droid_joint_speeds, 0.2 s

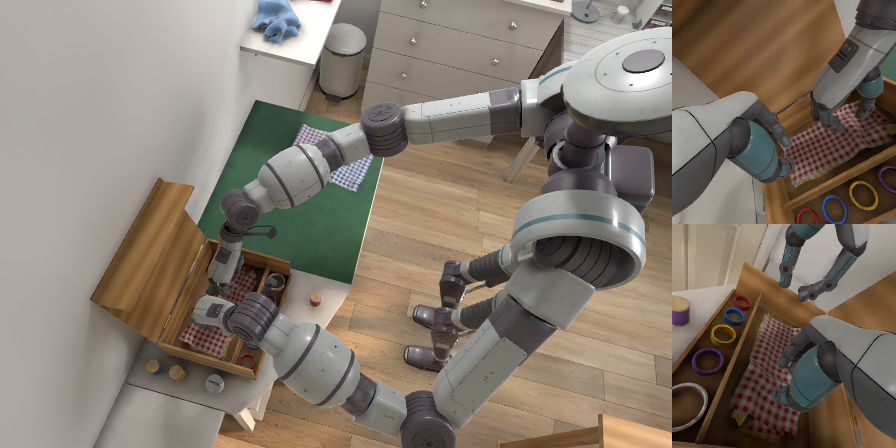R joints 84 -7 -82 45 88 -48 -39, 774 320 64, 3 1 -100, 17 99 2, 32, tips 21 32 153, 30 84 155, 6 84 155. L joints 38 47 -11 98 42 -72 14, 731 457 148, 1 0 -100, -100 0 -1, 20, tips 21 -38 154, 30 -78 154, 5 -79 155. Torso joints 521. Base. Camera 440 741 1328, 7 -49 -87, -95 -29 9

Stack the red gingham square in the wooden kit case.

[-0.05, -0.04, 0.01, -0.09, -0.02, 0.03, -0.09, 0.73, 0.000, 0.000, 0.000, 0.000, 0.000, 0.000, 0.000, 0.000, 0.000, 0.00, 0.00, 0.00, 0.00, 0.00, 0.00, 0.00, 0.83, 0.000, 0.000, 0.000, 0.000, 0.000, 0.000, 0.000, 0.000, 0.000, 0.000, 0.000, 0.000, 0.00]
